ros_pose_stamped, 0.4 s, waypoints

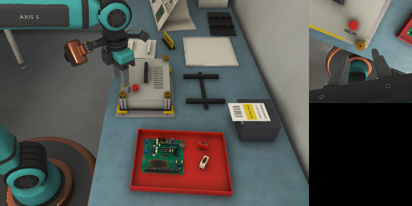R 403 164 137, 0 0 -100, 68 -73 0, 44. Camera 582 -466 671, -8 70 -70, 99 11 0
pose: {position: {x: 0.4030, y: 0.1643, z: 0.1374}, orientation: {x: 0.931, y: 0.365, z: 0.000, w: 0.001}}
gripper: {position: 0.0444}

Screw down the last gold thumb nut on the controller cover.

pose: {position: {x: 0.4036, y: 0.1639, z: 0.2011}, orientation: {x: 0.931, y: 0.364, z: 0.000, w: 0.001}}
